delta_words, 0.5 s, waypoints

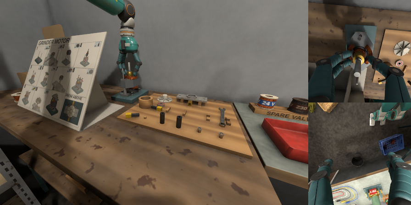R 393 1 -202, 0 100 0, -72 0 70, 126, tips 0 -75 146, 12 74 147, -12 74 147. L -117 67 544, -2 100 2, 92 3 -40, 38, tips 0 28 145, 12 -27 147, -12 -27 147. Base. Head 44 23. Camera 195, 0 38 92, 100 0 0

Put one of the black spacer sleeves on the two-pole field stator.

R right 0 L right 1 up 48 near 2 close 10t500496500i500506500m500506500 B500500500
